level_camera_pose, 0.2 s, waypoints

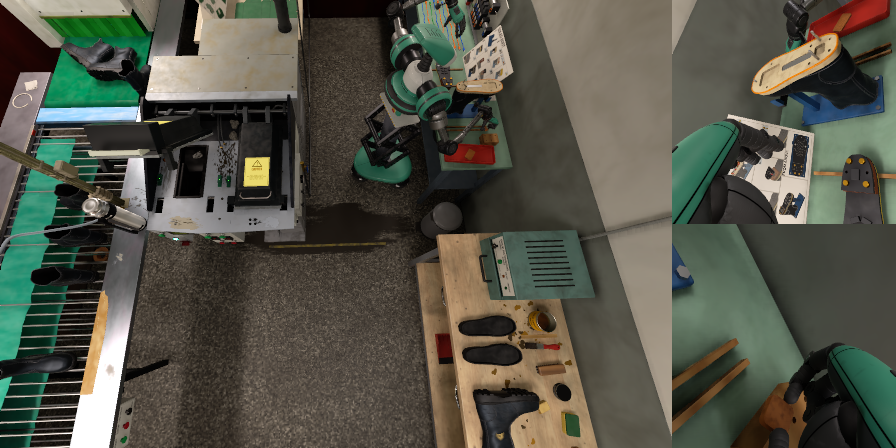R 1088 1603 1150, 10 94 -31, 95 0 31, 13, tips 17 27 106, 18 66 108, 6 45 64, -10 41 58, -22 41 52. L 761 1280 1656, 17 98 11, -61 2 79, 96, tips 15 12 123, 21 -105 125, 4 -106 125, -12 -107 121, -28 -104 102. Base. Camera 2448, 1 96 27, 100 -1 0
R772901538510594469595500531013t500500500i500500500m500500500r500500500l500500500 L690820664517598511439502579096t500500500i500500500m500500500r500500500l500500500 B500500500

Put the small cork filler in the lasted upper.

R770891537510594469595500531009t500502499i501496498r501499501 Li500499500
